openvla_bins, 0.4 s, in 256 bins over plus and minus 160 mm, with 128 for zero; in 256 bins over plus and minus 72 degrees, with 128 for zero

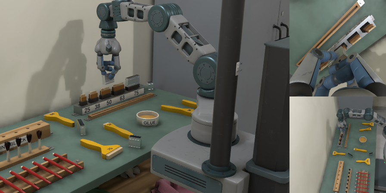R -153 -91 1722, -4 94 34, -78 -24 58, 13, tips 0 -16 157, -15 0 128, 0 15 160, 23 0 97. Base. Camera 615, 2 -95 -33

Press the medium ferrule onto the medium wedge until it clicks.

119 136 138 128 130 129 1 128 128 128 128 128 128 128 128 128 128 128 128 128 128 128
